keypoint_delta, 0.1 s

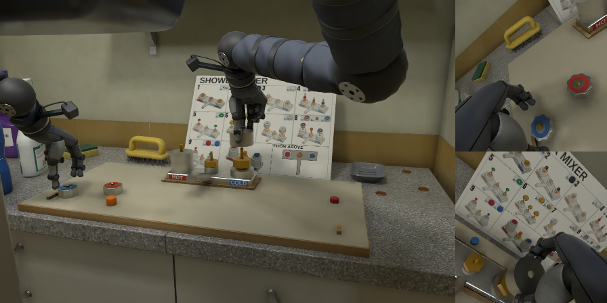R 33 192 880, 0 100 -1, 30 1 95, 51, tips 15 12 124, 24 79 125, 7 78 125, -10 43 56, -22 42 51. L -372 272 812, 0 100 0, -18 0 -98, 66, tips 15 -6 124, 24 -87 125, 6 -88 126, -10 -40 66, -22 -39 60. Camera 335, 0 26 97, 100 1 0

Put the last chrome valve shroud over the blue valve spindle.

R500504498505500514496499487t501511499i499494499m500494499r500499500l500500500 L500499500501500506499500494t500497500i500503500m500503500r500500500l500500500
